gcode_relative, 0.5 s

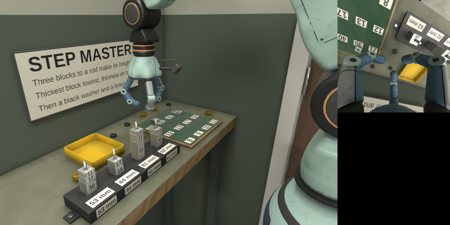R 437 1 109, 0 1 -100, 11 99 1, 38, tips 0 -27 132, 24 13 132, -23 14 132. Base. Camera 12 482 354, 54 -75 -38, -82 -58 -1

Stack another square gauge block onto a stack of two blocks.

G91 G1 X54.2 Y-96.2 Z-52.4 A-0.1 B0.0 C8.4 S38.3
